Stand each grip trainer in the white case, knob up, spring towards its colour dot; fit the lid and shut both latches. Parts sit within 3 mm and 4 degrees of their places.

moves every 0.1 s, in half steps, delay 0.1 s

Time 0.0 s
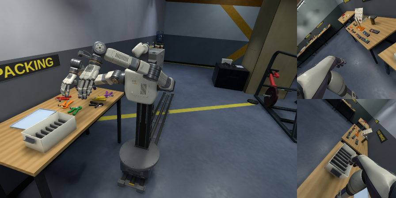C526 R364626513501600500473500404096t515488623i521606624m504606625r487607622l472604602e365632598 L428583428500600500527500596096t515512623i521394624m504394625r487393622l472396602e510565472

hold
R500496500 L500496500
R500486500e500486500 L500486500e500486500
R500470500e500470500 L500470500e500470500
R500456500e500456500 L500456500e500456500
R500444500e497448497 L502444501e497450503
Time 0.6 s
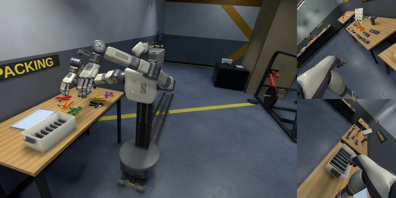C526 R364623513501600500473500404096t515488623i521606624m504606625r487607622l472604602e365629598 L428581428500600500527500596096t515512623i521394624m504394625r487393622l472396602e510562473

R500444500e497448497 L500444500e496450505
R500450500e498452499 L500450500e497452503
R500456500e500456500 L498456499e500456500
R500454500e500454500 L500454500e500454500
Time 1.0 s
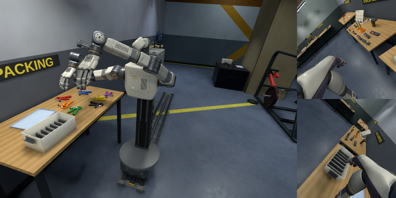C526 R364612513501600500473500404096t515488623i521606624m504606625r487607622l472604602e365617597 L428569428500600500527500596096t515512623i521394624m504394625r487393622l472396602e509551473

R500454500e500454500 L500454500e500454500
R500456500e500454500 L500456500e500454500
R500456500e500456500 L500456500e501454498
R500456500e502454501 L500456500e501454498
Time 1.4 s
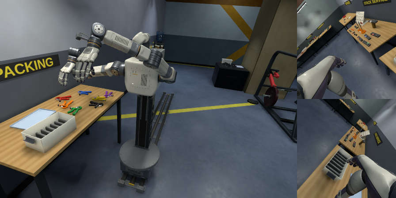C526 R364603513501600500473500404096t515488623i521606624m504606625r487607622l472604602e365608597 L428560428500600500527500596096t515512623i521394624m504394625r487393622l472396602e509542473

R500454500e502454501 L500454500e501454498
R500460500e503456503 L500460500e504454495
R502472501e505468505 L500472500e506464493
hold
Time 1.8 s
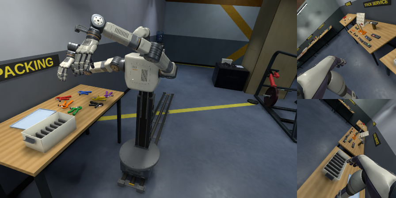C526 R364595513501600500473500404096t515488623i521606624m504606625r487607622l472604602e365600598 L428552428500600500527500596096t515512623i521394624m504394625r487393622l472396602e510533472

R500498500
hold
hold
hold
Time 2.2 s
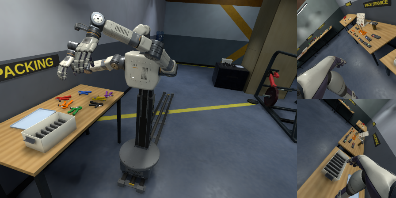C526 R364594513501600500473500404096t515488623i521606624m504606625r487607622l472604602e365600598 L428551428500600500527500596096t515512623i521394624m504394625r487393622l472396602e510533472

hold
Rm500498500
Ri498500500m500481499r500489501l500498501
Ri496500500m500456485r500458494l502476507
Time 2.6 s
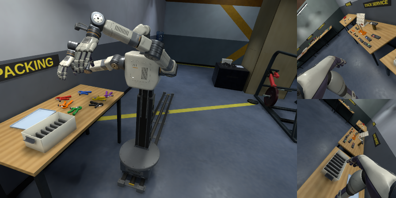C526 R364594513501600500473500404096t515488623i521606624m504601625r487604622l472604603e365600598 L428551428500600500527500596096t515512623i521394624m504394625r487393622l472396602e510533472

Ri495500500m502445462r502437467l506446496
Rm502459456r503450448l507439468
Ri498500500m502483469l505462455
Rl501489465
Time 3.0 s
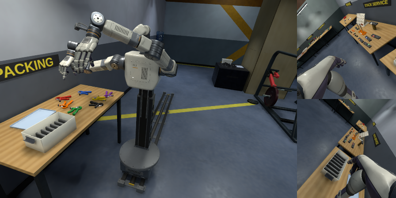C526 R364594513501600500473500404072t515488623i516604624m506545585r490540580l478541586e365600598 L428551428500600500527500596096t515512623i521394624m504394625r487393622l472396602e510533472

Rm500499494l500500486
Rt500501500i500499500m500500496r500501495l500501494
R493512510501498498500t500512501i500489501
R480530528499498496500t500514501i500488501
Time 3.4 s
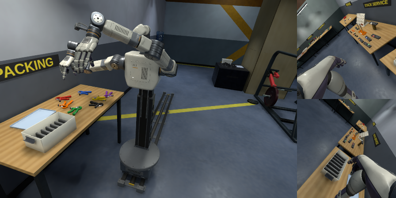C526 R364594514501600500473500404066t515491624i516601625m506544575r490540567l478539561e366601598 L428551428500600500527500596096t515512623i521394624m504394625r487393622l472396602e510533472

R469554543498496491500t500515501i500485501r500500499
R463574552497494489500t500513500i500486500
R462588556497494489500t500513500i500487500
R462594556497494489500t500513500i500488500
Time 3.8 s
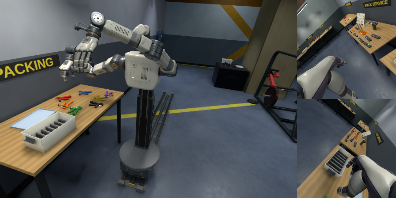C526 R358605521507600498476500403041t515508624i516584625m506544575r490541566l478539560e372611603 L428551428500600500527500596096t515512623i521394624m504394625r487393622l472396602e510533472

R464594554497494489500t500511500i500488500e565556535
R465594552497494489500t500509500i500490500
R465596552497494489500t500507500i500495500
R465594552497494489500t500502500i499498500
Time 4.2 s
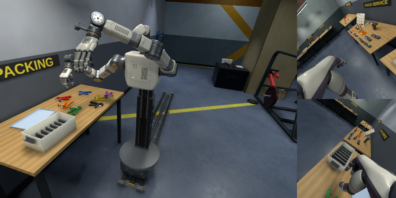C526 R352623532515599497480500402021t515521624i516571625m506544575r490541566l478539560e385623609 L428551428500600500527500596096t515512623i521394624m504394625r487393622l472396602e510533472

R465596552499494487500t500499500
R465594551499494487500t500507498i500491498m500500499r500500499l500500499
R465596551499494489500t500501500i500498500m500500499r500499500
R465594551497494489500t500509498i501492498m500500498r500500498l501500499
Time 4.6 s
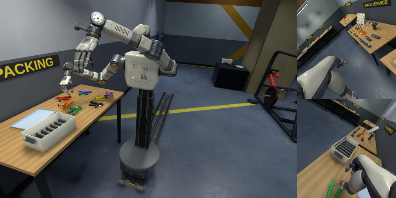C526 R344644543524597496484500401013t515526624i515565625m506544574r490540566l478539559e394629612 L428551428500600500527500596096t515512623i521394624m504394625r487393622l472396602e510533472

R465596552499494489500t500498501i500504501m500500501r500500501l501500500
R465596552499494489500m500500501
R465594551499492489500r500500501
R466590549499494489500
